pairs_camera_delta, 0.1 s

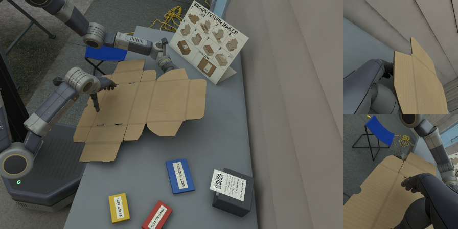R -286 -67 1033, 4 62 78, 12 -78 62, 96, tips 15 -13 123, 21 106 124, 4 106 126, -12 107 122, -28 105 102. L 6 -118 1082, -20 80 -56, -97 -25 -2, 96, tips 15 12 123, 21 -106 124, 4 -106 125, -12 -107 122, -28 -104 102. Base. Camera 1663, 15 -61 -77

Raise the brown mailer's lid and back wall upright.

R: position x=+29 y=+1 z=-2 rotation rx=+0.3 ry=-5.6 rz=+4.5 thumb thumb_x=+0 thumb_y=+0 thumb_z=+0 index index_x=+1 index_y=+0 index_z=+0 middle middle_x=+0 middle_y=+0 middle_z=+0 little little_x=+0 little_y=+0 little_z=+0 | L: position x=+0 y=+0 z=+0 thumb thumb_x=+0 thumb_y=+0 thumb_z=+0 index index_x=+0 index_y=-1 index_z=-1 middle middle_x=+0 middle_y=+1 middle_z=+0 ring ring_x=+0 ring_y=+1 ring_z=+0 little little_x=+0 little_y=+0 little_z=+0 | base forward=+0 left=+0 turn_left=+0.0
